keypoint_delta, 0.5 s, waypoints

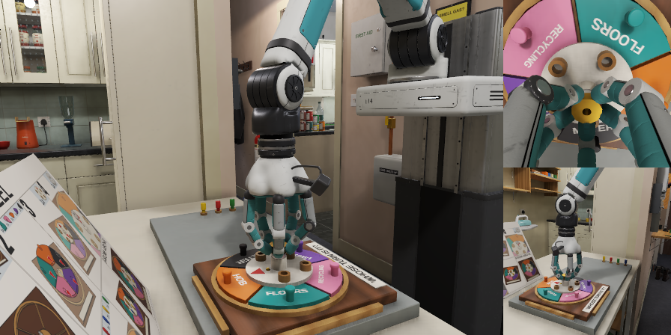R 39 219 536, 0 100 0, -94 0 35, 21, tips 0 -19 145, 18 -5 146, 11 15 145, -11 15 145, -19 -6 146. Base. Camera 319, 0 16 99, 100 3 0

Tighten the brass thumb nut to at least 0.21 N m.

R501498499482501500516500503t500526482i464508472m477473473r522472473l538506470 B500500500
